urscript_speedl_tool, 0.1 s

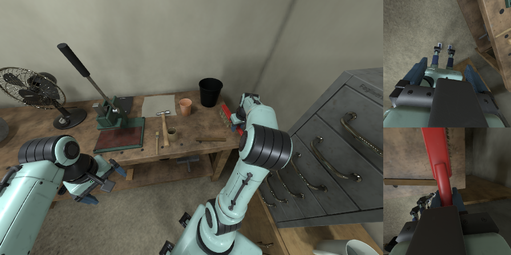R 253 565 464, 4 99 15, 97 -7 21, 26. L -276 451 124, 0 100 0, 59 0 81, 94. Camera 684, 0 77 64, 100 0 0

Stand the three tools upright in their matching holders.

speedl(in_tool([0.058, 0.026, -0.132, -0.52, -0.24, -0.47]), a=5) # right
rq_move(211) # right
speedl(in_tool([0.000, 0.000, 0.000, 0.00, 0.00, 0.00]), a=5) # left
rq_move(0) # left
